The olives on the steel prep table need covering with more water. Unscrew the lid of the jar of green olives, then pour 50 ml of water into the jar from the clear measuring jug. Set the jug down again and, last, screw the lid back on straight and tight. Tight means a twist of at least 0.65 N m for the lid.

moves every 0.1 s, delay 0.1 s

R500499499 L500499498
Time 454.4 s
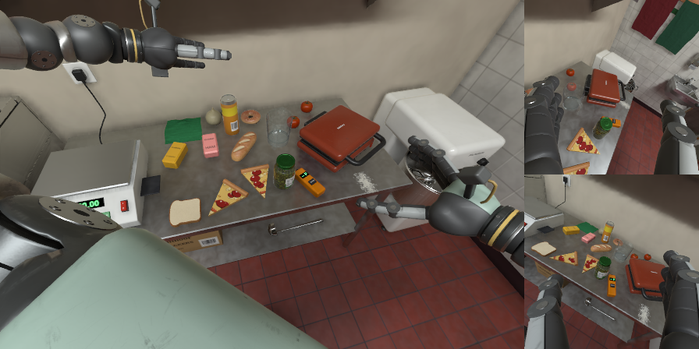C551 R561580316452531582572462558126t500425645i523574647m500574647r477574647e626595200 L469556390583530547555468423126t500576645i523426647m500426647r477426647e381502290

R500500499t500503500i500496500m500496500r500496500 L501501499t500496500i500504500m500504500r500504500
R499502500500500501500t500507500i500493500m500493500r500493500 L502505499499500499500t500492500i500508500m500508500r500508500
R497506503499500503500t500510500i500490500m500490500r500490500 L504512499498499498500t500490500i500510500m500510500r500510500
R496510506497500504500t500506501i500499500m500499500r500499500 L506520499496499497500t500489500i500510500m500510500r500510500
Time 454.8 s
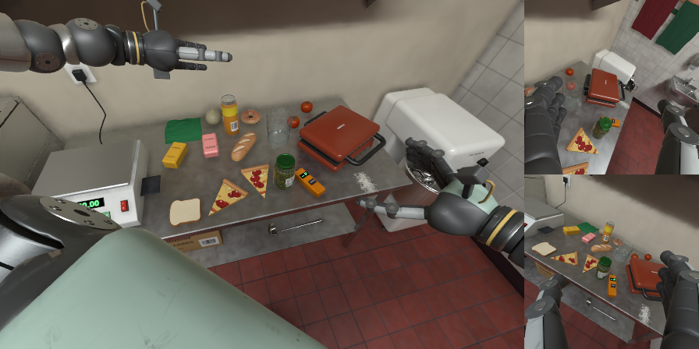C551 R560581317451531581573463558121t500429645i523568647m500568647r477568647e625595200 L470557390583530547555466424121t500570645i523432647m500432647r477432647e380503291

R495515508496500505500t500515503i500494502m500494502r500494502 L509530500494499496500t500491500i500510500m500510500r500510500
R493518511496500506500t500499499i500499499m500499499r500499499 L511537501493498495500t500492500i500504500m500504500r500504500
R491523514495500508500t500500498i500497499m500497499r500497499 L513542501492498495500t500494500i500504500m500504500r500504500
R490526515495500509500t500498498i500499499m500499499r500499499 L515543500492497496500t500501500i500500499m500500499r500501500
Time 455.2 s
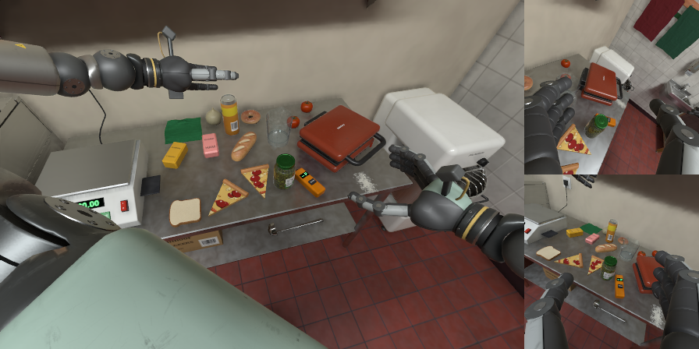C551 R557590322448532579576475560109t500436646i523563647m500563647r477563647e621602204 L475574391584529546554454430100t500559646i523441647m500441647r477441647e378514301

R489528516495501509500t500508501i500496501m500496501r500496501 L517543500491497498500t500496501i500506500m500506500r500506500
R489529516494501509500t500523502i500488502m500488502r500488502 L518542499490497500500t500503499i500501500m500501500r500501500
R489530517495501508500t500499500i500501500m500501500r500501500 L518541499490497501500t500498499i500502500m500502500r500502500
R490529518495501508500t500505500i500497500m500497500r500497500 L519540499490498503500t500497500i500503500m500503500r500502500
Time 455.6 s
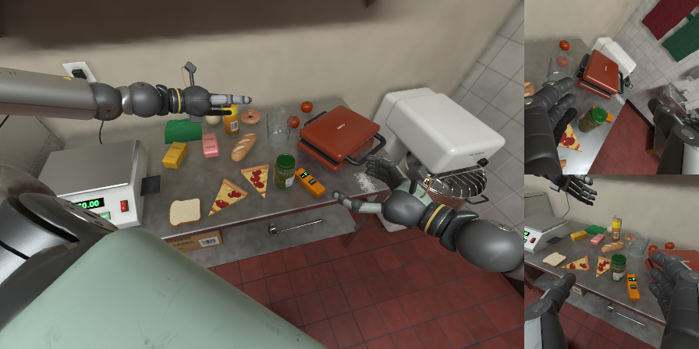C551 R552603330444531577579490561091t500448647i523556648m500556648r477556648e613610209 L483593391582534545556444440098t500559645i523444647m500444647r477444647e378529310

R489529518496502507500t500489498i500506499m500506499r500506499 L520537499490498505500t500483501i500510501m500510501r500509501
R489529517496502507500i500503499m500503499r500503499 L520534499490498507500t500499500i500500501m500500501r500501500
R489529517497502506500 L520532498489498509500t500501499i500498500m500498500r500498500
R489530518498503505500 L520529498489498510500
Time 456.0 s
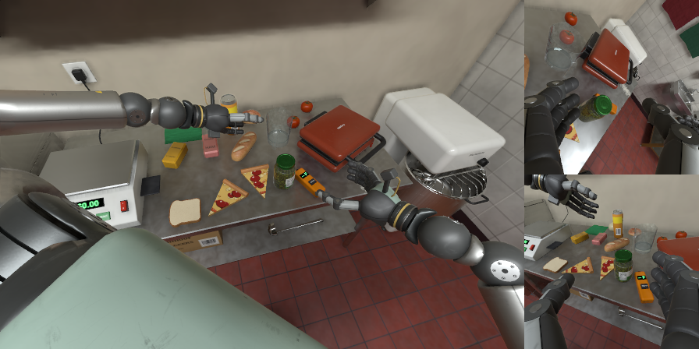C551 R548614338443530576580501560104t500439646i523561647m500561647r477561647e607616212 L490608391578547541562441449086t500552646i523449647m500449647r477449647e378544315

R489530518498504503500 L520526498490498512500
R490528518499504502500 L521523498490499513500
R490528518500505501500 L521521497490499515500
R490529518501506499500 L521519497490500516500
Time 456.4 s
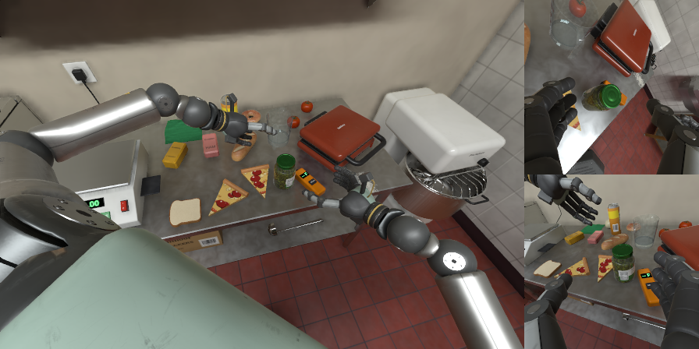C551 R543629348446529579584506554107t500437645i523562647m500562647r477562647e596623217 L500621391566568534575447461094t500557645i523445647m500445647r477445647e391576324

R489528517502506499500 L520516497490500516500
R489527517503506499500 L519515497490500517500
R489527518504505499500 L519513497491501518500e552495534
R490526519505505499500 L519511497491501518500e553482534
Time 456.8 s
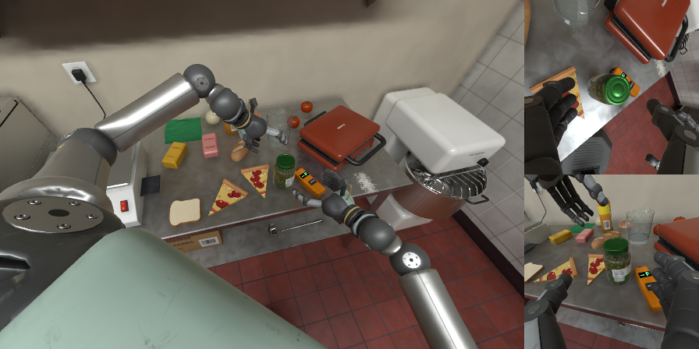C551 R538642356453526584588503548107t500437645i523562647m500562647r477562647e586628220 L508629390547586522586461467094t500557645i523445647m500445647r477445647e413580338

R490525518505504500500 L518508498492500517500e553477530
R490524517505503501500 L518507497492501517500e553468527
R490522516505502502500 L517506498492501517500e553457524
R492519515506502502500 L516504499493501517500e557453519
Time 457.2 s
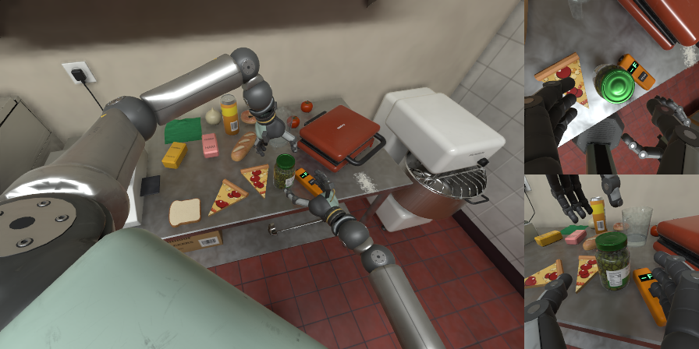C551 R534652364457520588590501544107t500437645i523562647m500562647r477562647e579630224 L515633389527596511593478469094t500557645i523445647m500445647r477445647e429572347

R493517513506502502500 L515503499494501516500e559458512
R495513511504501502500 L512502498495501514500e554467504
R496508508503500501500 L508501498496501510500e544477501
R497505504502500501500 L506500499497501507500e533486498
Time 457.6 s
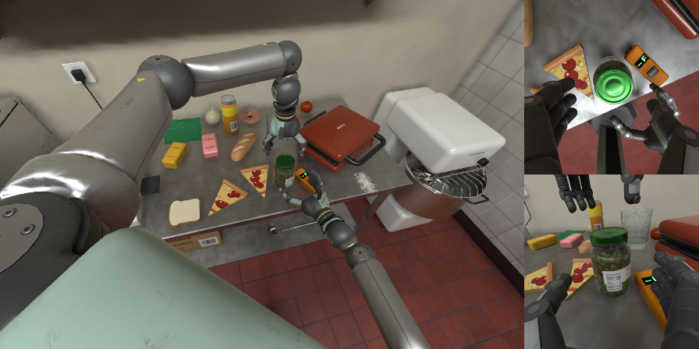C551 R530659370457512590590500543107t500437645i523562647m500562647r477562647e571630232 L521635389503600501595497469094t500557645i523445647m500445647r477445647e456552352

R498503501e499498506 L503500499e521494498
R499499500501500500500 L501499498500500502500
hold
L499502497500500500500
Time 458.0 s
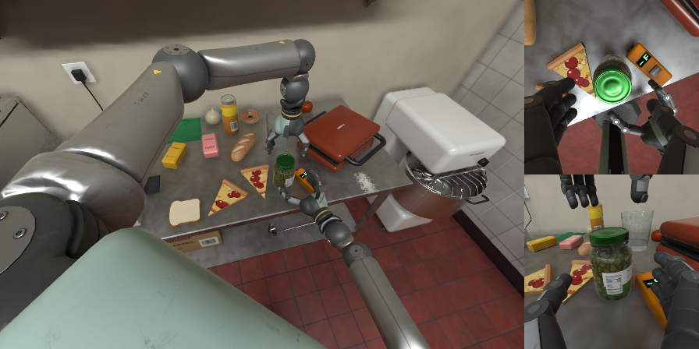C551 R530660371457510590590500543107t500437645i523562647m500562647r477562647e571630233 L522635389499600500595501469094t500557645i523445647m500445647r477445647e461550351

R501499499
hold
hold
hold
R500498498 L500498497
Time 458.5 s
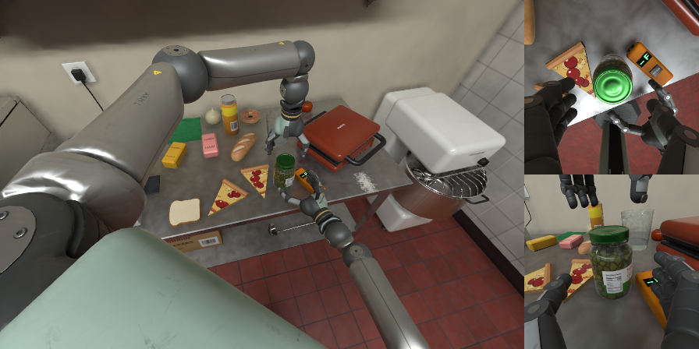C551 R530660371457510590590500543107t500437645i523562647m500562647r477562647e571630233 L522635389500600500595500469094t500557645i523445647m500445647r477445647e461550351

R500497498
R501498498
hold
hold
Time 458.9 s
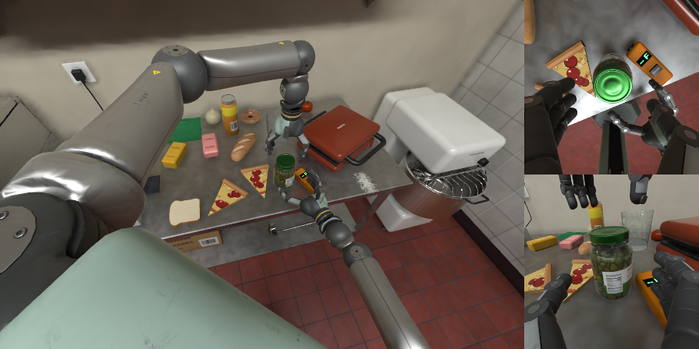C551 R530659371457510590590500543107t500437645i523562647m500562647r477562647e571630232 L522635388500600500595500469094t500557645i523445647m500445647r477445647e460550351

R498500501t500502500 L500501498t500498500i500501500m500501500
R496500505t500505500i500496500m500496500r500496500 L500503498t500494500i500504500m500504500r500503500e504498499
R494501511501500501500t500505500 L500507499r500504500e506498500
R492503516502500502500i500496500m500496500r500496500 L501511499i500505500m500505500e507500500
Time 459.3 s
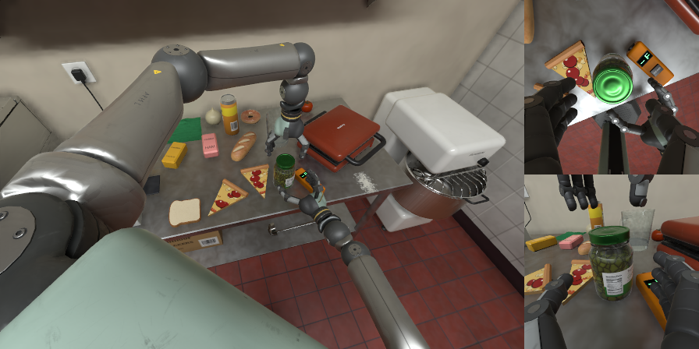C551 R529660374457509590590500543101t500440645i523559647m500559647r477559647e569629236 L522637388500600500595500469088t500553645i523448647m500448647r477447647e461549351

R490505519502500501500i500496500m500496500r500496500 L501516499r500504500e508502500
R488505521503500501500t500499500i500501500m500501500r500501500 L501518499r500503500e508503499
R489504520t500506501i500496501m500496501r500496501 L501516499i500502500m500502500r500501500e508505500
R490503518502501501500t500499500i500499500m500499500r500499500 L501513499t500489500i500507500m500507500r500506500e508504500
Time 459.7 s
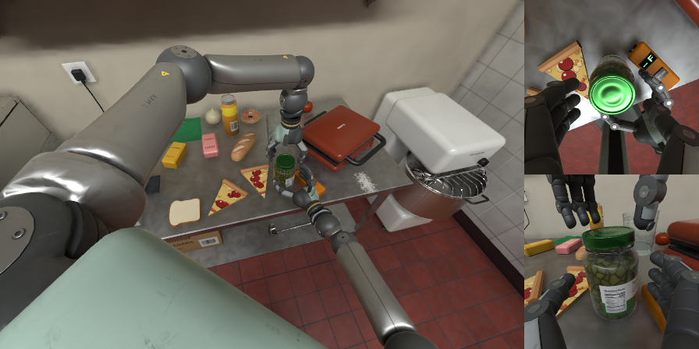C551 R524662383457505590590500543098t500442645i523557647m500557647r477557647e563624248 L522645388500600500595500469083t500551645i523451647m500451647r477450647e463550351

R493502512t500501500i500499500m500499500r500499500 L501509499t500499500i500501500m500501500r500501500e507502498
R496501505t500511500i500495500m500495500r500495500 L500504498t500494500i500503500m500503500r500504500e506501500
R499499501t500500499i500500499m500500499r500500499e497494509 Lt500504500i500497500m500497500r500499500e505500499
Rt500505500i500497500m500497500r500497500e499498505 Lt500503500
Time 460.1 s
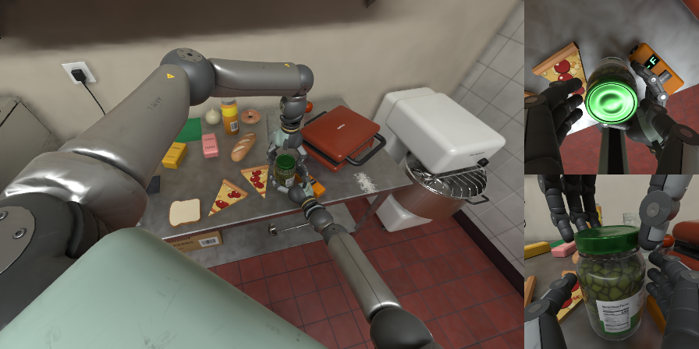C551 R522664387457504590590500543088t500448646i523553647m500553647r477553647e560621254 L522648389500600500595500469075t500547645i523454647m500454647r477453647e464551351

Rt500495500i500502500m500502500r500502500 L500500498
R501498499t500496500
Ri500502500m500502500r500502500
hold
R501498498501500500500t500504500i500497500m500497500r500497500 Lt500496500i500503500m500503500r500503500
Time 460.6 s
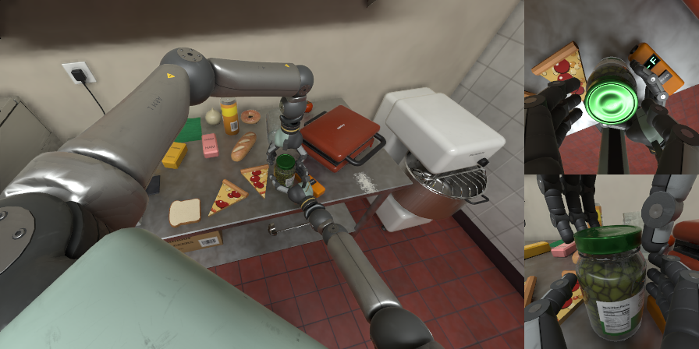C551 R522664387458504590591500542094t500443645i523555647m500555647r477555647e560621254 L522648389500600500595500469080t500550645i523452647m500452647r477452647e464550351

Rt500506500i500496500m500496500r500496500 L500499498t500494500i500505500m500505500r500504500
R501498499501499501500i500496500m500496500r500496500 L500500498r500504500
Ri500496500m500496500r500496500 Lt500497500i500505500m500505500r500504500
R500499499500500500500i500496500m500496500r500496500 Lt500498500i500505500m500505500r500505500
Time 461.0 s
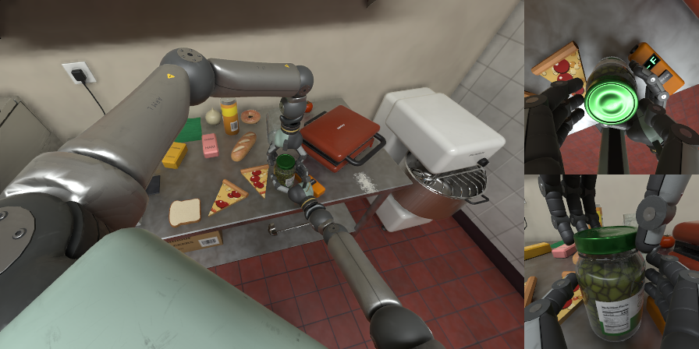C551 R522663387457503590590500543086t500448645i523551647m500551647r477551647e560620255 L522648389500600500595500469071t500545645i523456647m500456647r477456647e464551351

R500499498i500496500m500496500r500496500 Li500505500m500505500
Rt500502500i500496500m500496500r500496500 Lt500496500i500505500m500500499r500505500
Rt500503500i500495500m500495500r500495500 Lt500501500i500505500m500499500r500505500
Rm500501500r500501500 Lt500501500i500505500r500505500
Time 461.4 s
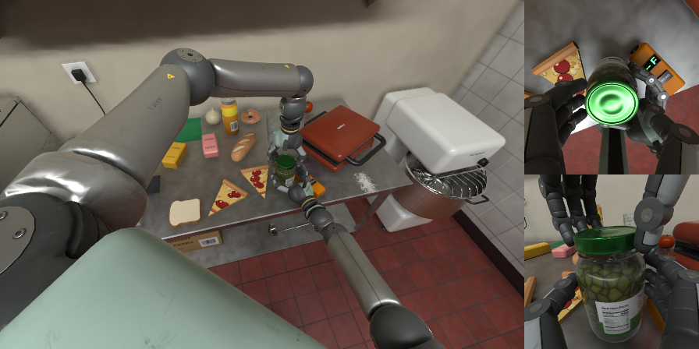C551 R522664387457503590590500543082t500449645i523548647m500548647r477548647e560620255 L522648388500600500595500469069t500544645i523461647m500457646r477460647e464551351

Rt500500499i500501500m500500499r500500499 Lt500501500i500505500r500505500
Rt500513500i500495500m500494500r500494500 Li500505500r500505500
Rt500526497i500487499m500486499r500486499 Li500500499r500505500
Rt500536494i500480499m500481499r500481499 Lt500487499i500506499m500506500r500506499
Lt500474496i500512498m500513499r500512498
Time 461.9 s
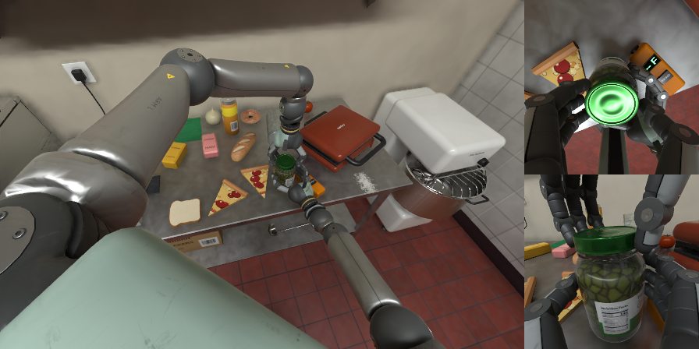C551 R522664387457503590590500543077t500452645i523546647m500547646r477547646e560620255 L522648388500600500595500469071t500545645i523465647m500456647r477465647e464551351

Rt500536492i500479498m500479498r500479498 Lt500464491i500518497m500519498r500518496
Lt500467491i500518496
R501498498 L501498499500500500500t500466490i500521495m500521497r500521495
L500498499
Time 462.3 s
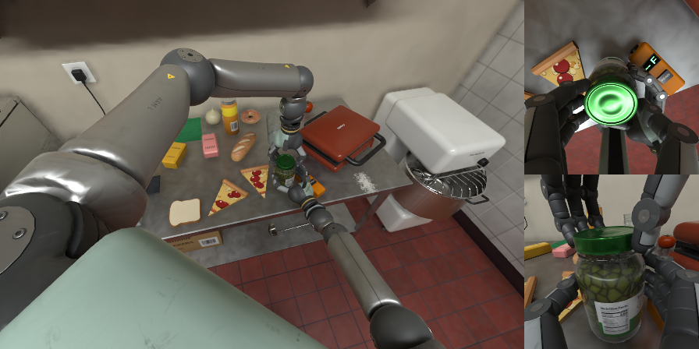C551 R522663387457503590590500543076t500452645i523545647m500546646r477546646e560621255 L522648388500600500595500468065t500541645i523466646m500458647r477466647e464551351

L500498499500499500500
L500498499500494500500
L500498499500488500500e505498499
L500498499501479500500
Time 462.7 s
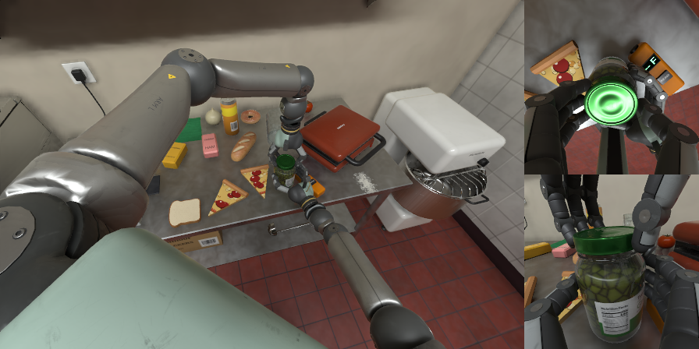C551 R522663387457503590590500543076t500452645i523546647m500546646r477546646e560621254 L522648388500600500596500471065t500541645i523466646m500458647r477466647e464551351

L500498499501470500500e503500500
L500498499500460500500e505500500
L500498499500452500500e504501499
L500498498501448500500e502502500
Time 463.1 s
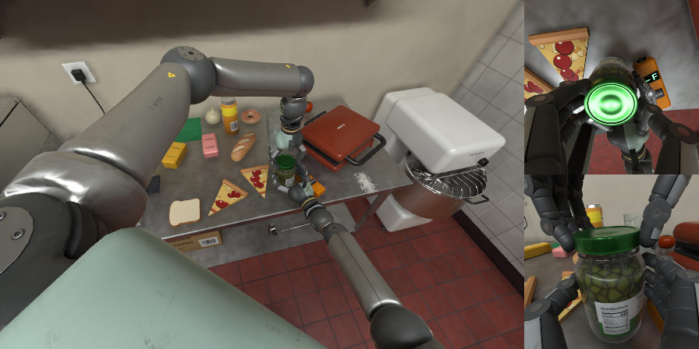C551 R522663387457503590590500543076t500452645i523546647m500546646r477546646e560621254 L522648388500600500597500523065t500541645i523466646m500458647r477466647e464550351

Re499499502 L500498498501446501500e504500499
L500498498500446501500
L500498498500447500500e503502500
L500498498501445500500e503497500
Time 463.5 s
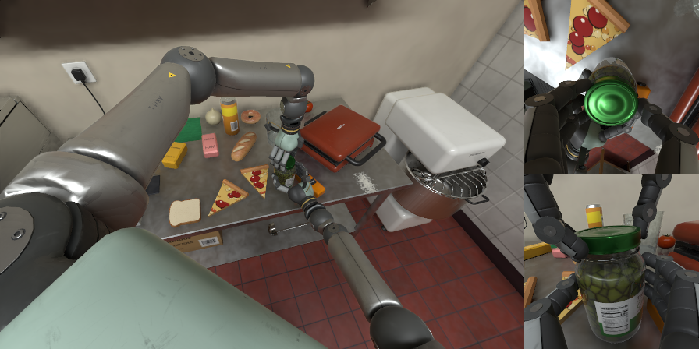C551 R522663387457503590590500543076t500452645i523545647m500546646r477546646e560621254 L522648388500600500550500586065t500541645i523466646m500458647r477466647e464550351

L500498498501445501500
L500498498500446501500e506502499
L500498498500447500500e504498500
L500498498501446500500e502500500
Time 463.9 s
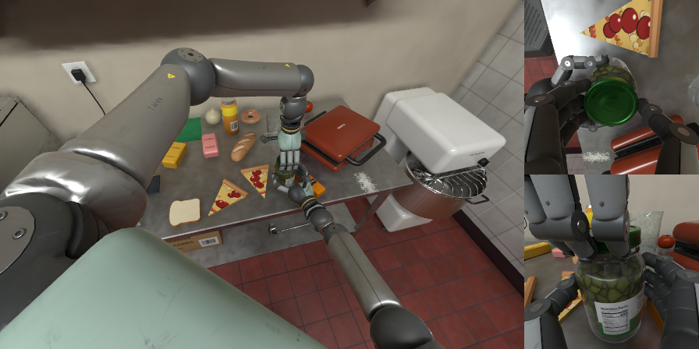C551 R522663387457503590590500543076t500452645i523545647m500546646r477546646e560621254 L522648388500600499471500596065t500541645i523466646m500458647r477466647e464550350

L500498498501446501500e505500499
L500498498501445501500e505500498
L501497498501446500500e503501500
Re499498503 L501498498500446500500e505501499
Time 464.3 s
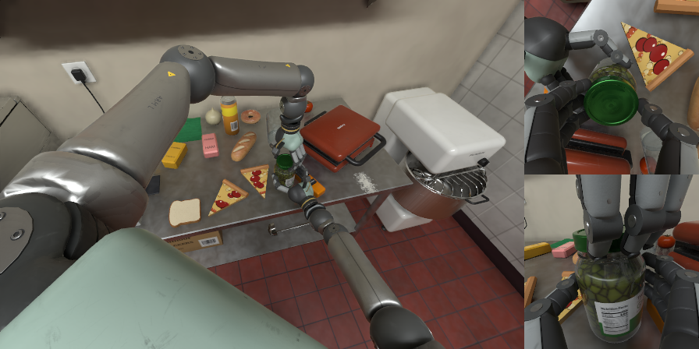C551 R522663387457503590590500543076t500452645i523545647m500546646r477546646e560620254 L522648388500600500410500543065t500541645i523466646m500459647r477466647e464550351

L500498498500447501500e506502499
L500497498501446501500e504501499
L501498498501446501500e505502499
L500498499500446501500e507500499
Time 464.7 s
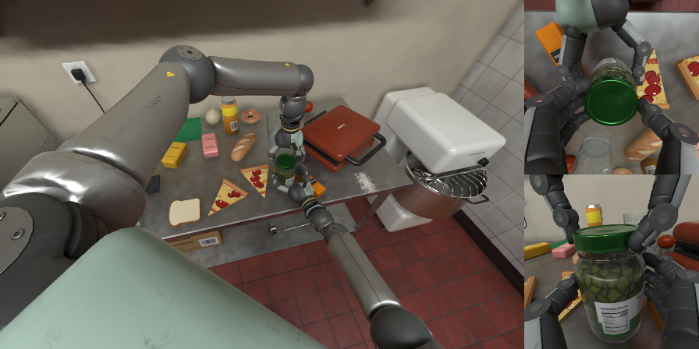C551 R522663387457503590590500543076t500452645i523545647m500546646r477546646e560621254 L522648388500600500403500474065t500541645i523467646m500459647r477467647e464549351

L500497498500446501500e506501498
L501498498501450501500e506502500
L501498499501454500500
L500498499500463500500
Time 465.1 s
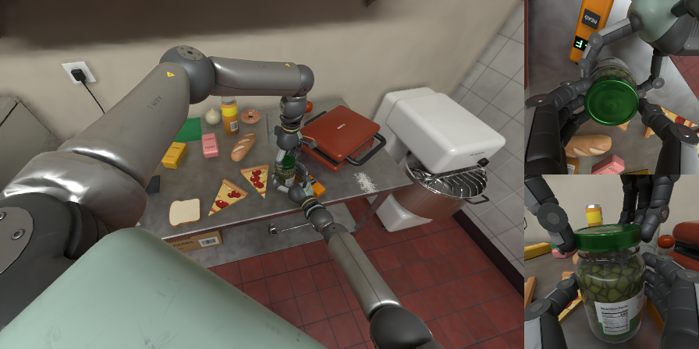C551 R522663387457503590590500543076t500452645i523546647m500546646r477546646e560621254 L522648388500600500458500409065t500541645i523467646m500459647r477467647e464550351

L500497499500473500500
L500497498500484500500
L500497498500492500500
L500496498500497501500
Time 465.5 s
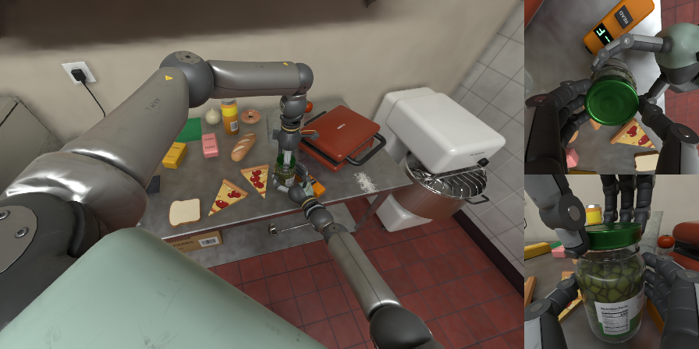C551 R522663387457503590590500543076t500452645i523545647m500546646r477546646e560621254 L522647388500600500493500400065t500541645i523467646m500459647r477467647e463552351

L500496498
hold
hold
hold
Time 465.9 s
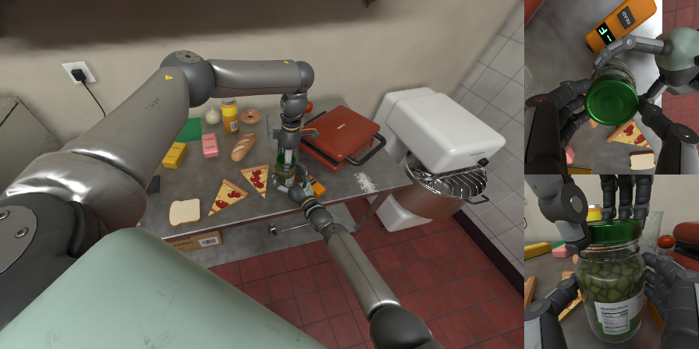C551 R522663387457503590590500543076t500452645i523545647m500546646r477546646e560621254 L522646388500600500494500400065t500541645i523467646m500459647r477467647e464552351

L500496499
L500493499e504495500
L500487498e503488500
R501498498 L500483498e502484500
R501494498e502498501 L500481498e502486499
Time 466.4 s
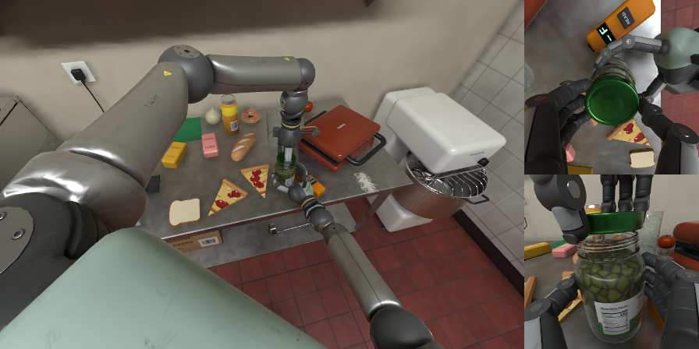C551 R522663387457503590590500543076t500452645i523545647m500546646r477546646e560621254 L522643388500600500494500400064t500541645i523467646m500459647r477468646e463548351

R502490496500499500500 L500482498
R504486489501496500500 L501485498
R507482481502493501500 L500491497
R512484473501491501500 L500494497500500500500
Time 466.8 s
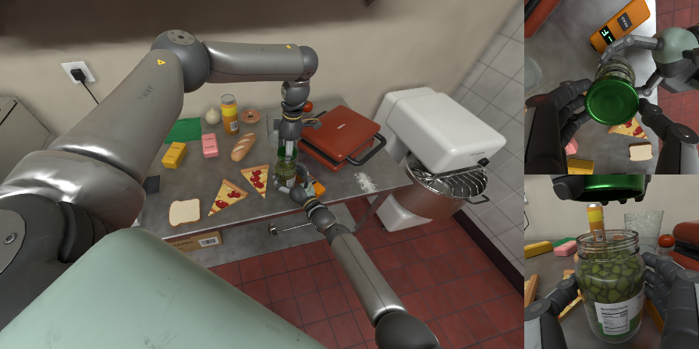C551 R523661383454504589589500546076t500452645i523545647m500546646r477546646e566623248 L522636388500600500494500400064t500541645i523467646m500459647r477467646e462543350

R516486468501488500500 L500497497
R518489467501487500500 L500501497
R519490468501487501500 L499505498
R519492469501487501500 L499509498t500465490i500520496m500519497r500518496
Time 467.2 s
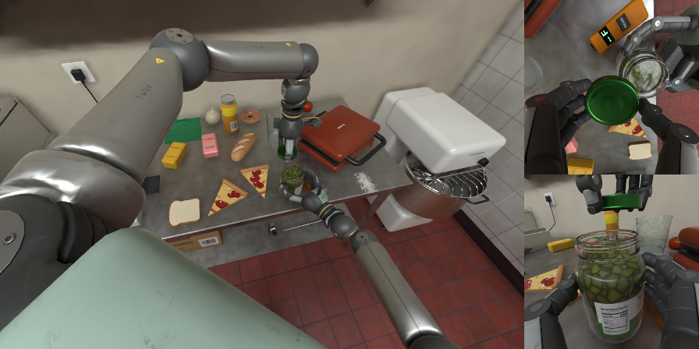C551 R530658370439504579579500561076t500452645i523545647m500546646r477546646e580624240 L522636388500600500494500400064t500541645i523467646m500459647r477467646e462544350

R520492471501487501500 L498514497
R519491473501488500500 L498520497
R516492477501490500500 L498525498
R511492484501493501500 L498531497
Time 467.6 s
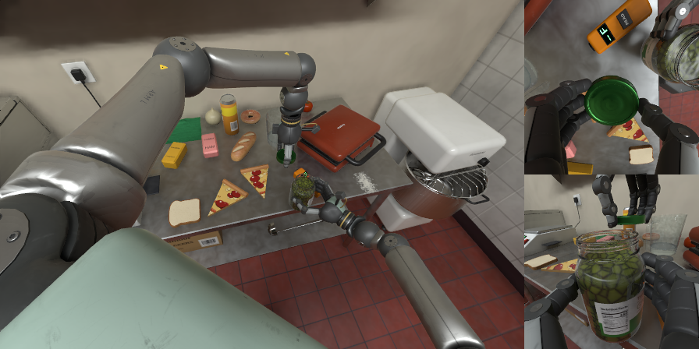C551 R537657358426504567567500574076t500452645i523545647m500546646r477546646e591619237 L521644388500600500494500400064t500541645i523466646m500459647r477467646e463549350

R506495490501496501500 L497535497
R502495496501498500500 L496537497
L497537497
L497534498
